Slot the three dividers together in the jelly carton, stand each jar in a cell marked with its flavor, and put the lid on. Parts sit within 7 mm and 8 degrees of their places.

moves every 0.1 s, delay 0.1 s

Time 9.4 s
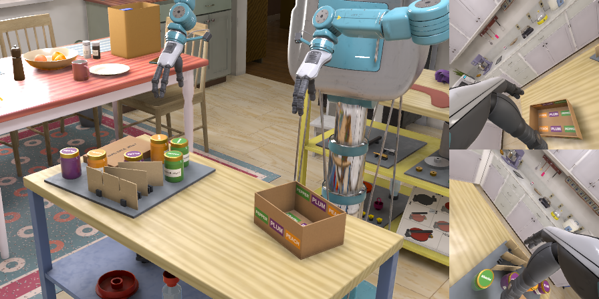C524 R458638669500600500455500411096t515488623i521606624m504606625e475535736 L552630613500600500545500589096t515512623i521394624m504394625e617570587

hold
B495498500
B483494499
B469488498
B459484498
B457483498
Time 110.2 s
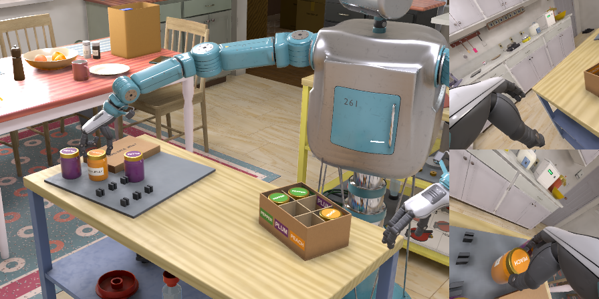C524 R398692669499600501404500473036t515513624i515583625m506544574e484627709 L598673521478596515583511555084t515503624i521404625m504404625e680627576

Rt502521497i502477497
Rt502523496i502477496m500500497
Rt502526495i502475495m500500497
R500499500m500500497
R500492500i503476495m500500497
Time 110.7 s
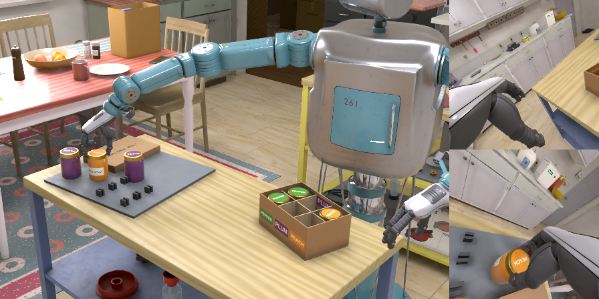C524 R398692669499600501404500473033t515514624i514580625m506544569e484627709 L598673521478596515583511555084t515503624i521404625m504404625e680627576

R500482500m500500497
R501466499499499500500
R505456497499497500500m500500497
R512451492500494500500
R520454487500491500500i502475495m500500497
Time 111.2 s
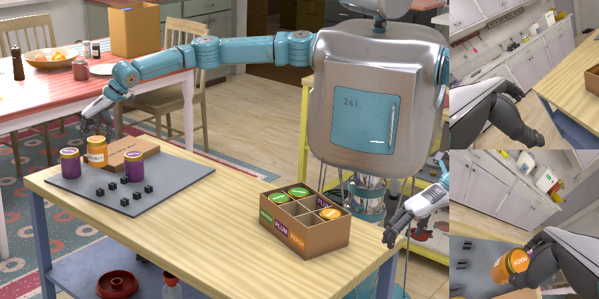C524 R400674668499600500405500469033t515514624i515580625m506544565e484620716 L598673521478596515583511555084t515503624i521404625m504404625e680627576

R528464482500487500500
R535476479500483500500
R538487477500482499500m500501499
R538494476500481499500
R538499475500481499500
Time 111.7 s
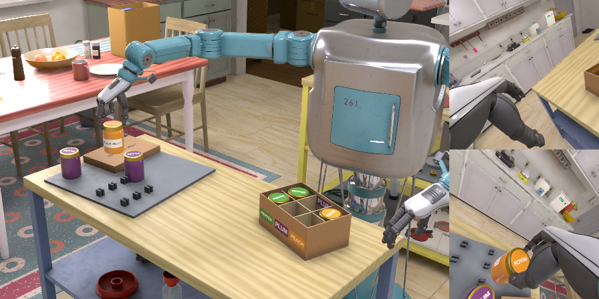C524 R418663656499600500418500442033t515514624i514580625m506545563e485617726 L598673521478596515583511555084t515503624i521404625m504404625e680627576

R538500475500482499500
R538500476500482499500
R538500476500481500500
R538501476500481500500
R538500476500482499500e498497498
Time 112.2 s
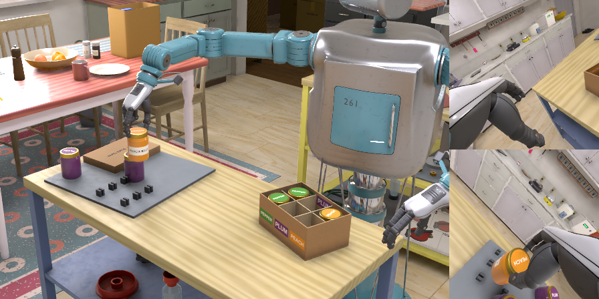C524 R439664644499600501443500418034t515514624i514580625m506545563e486617728 L598673521478596515583511555084t515503624i521404625m504404625e680627576

R538500476500482499500
R538499476499482499500
R538501476500482499500
R538500475500481500500
R538500476500481500500
